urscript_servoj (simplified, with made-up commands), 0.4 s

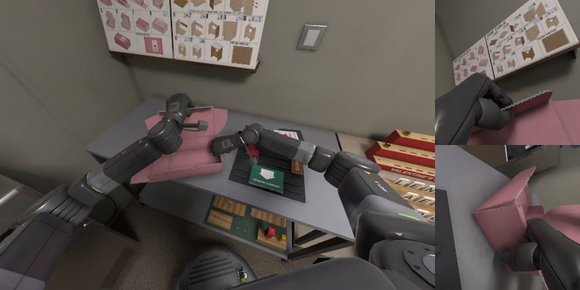R joints 58 43 -68 91 83 -43 -70, 544 -128 831, 51 4 -86, -9 100 0, 4, tips 22 43 124, 21 62 127, 4 61 126, -13 59 121, -28 62 110. L joints 60 22 -62 106 -10 -60 78, 599 -23 1064, 69 -35 -63, -67 0 -74, 0, tips 12 -38 124, 21 -49 125, 3 -51 124, -12 -52 122, -27 -52 109. Torso joints 290. Base. Head -12 44. Camera 93 -18 1380, 67 -15 -73, -21 -98 1
right: servoj([1.0071, 0.7507, -1.1940, 1.5853, 1.4511, -0.7506, -1.2264])
right: rq_move(246)
right: set_thumb([0.022, 0.043, 0.124])
right: set_index([0.021, 0.062, 0.127])
right: set_middle([0.004, 0.061, 0.126])
right: set_ring([-0.013, 0.059, 0.121])
right: set_little([-0.028, 0.062, 0.110])
left: servoj([1.0529, 0.3767, -1.0907, 1.8457, -0.1702, -1.0460, 1.3632])
left: rq_move(255)
left: set_thumb([0.012, -0.038, 0.124])
left: set_index([0.021, -0.049, 0.125])
left: set_middle([0.003, -0.051, 0.124])
left: set_ring([-0.012, -0.052, 0.122])
left: set_little([-0.027, -0.052, 0.109])
set_torso([0.290])
set_base([0.000, 0.000, 0.0000])
set_head([-0.2085, 0.7765])

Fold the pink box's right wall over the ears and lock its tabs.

right: servoj([1.0033, 0.7532, -1.1931, 1.5876, 1.4496, -0.7454, -1.2237])
right: rq_move(255)
right: set_thumb([0.020, 0.057, 0.119])
right: set_index([0.021, 0.052, 0.124])
right: set_middle([0.005, 0.056, 0.124])
right: set_ring([-0.012, 0.052, 0.118])
left: servoj([1.1095, 0.3801, -1.0850, 1.8618, -0.0110, -1.1253, 1.3150])
left: set_thumb([0.020, -0.076, 0.104])
left: set_index([0.019, -0.027, 0.114])
left: set_middle([0.005, -0.044, 0.121])
left: set_ring([-0.012, -0.048, 0.120])
left: set_little([-0.027, -0.051, 0.109])
set_base([0.000, 0.000, -0.0001])
